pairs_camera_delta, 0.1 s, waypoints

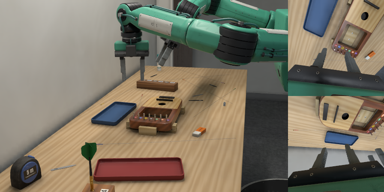R 63 -133 1336, -47 86 19, 12 28 -95, 50. L -37 -65 1187, 3 96 29, 100 -1 -7, 51. Base. Camera 462, -2 -96 -29

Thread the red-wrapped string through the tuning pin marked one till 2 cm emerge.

R: position x=-1 y=-5 z=-2 rotation rx=+0.1 ry=+0.1 rz=+0.0 | L: position x=-1 y=-8 z=-1 rotation rx=-0.2 ry=+0.0 rz=+0.0 | base forward=+0 left=+1 turn_left=+0.0
